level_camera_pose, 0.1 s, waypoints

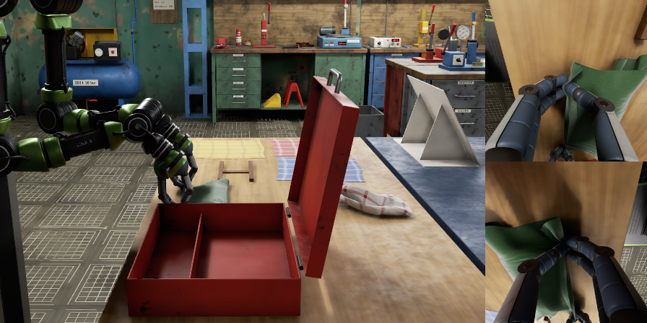R -174 525 1448, 14 99 0, -99 14 2, 0, tips 0 -5 146, 12 7 148, -12 5 146. L -178 524 1649, 14 99 -1, 99 -14 -2, 0, tips 0 6 146, 12 -6 148, -12 -5 147. Base. Camera 545, 0 27 96, 100 0 0
R457631612514599500401514502000t500500500i500500500m500500500 L455631662514599499599486498000t500500500i500500500m500500500 B500500500

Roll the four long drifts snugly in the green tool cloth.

R456631612515599500401515502000t500518490i500482492m500487494 L455631662515599500599485498000t500482491i500516492m500515493
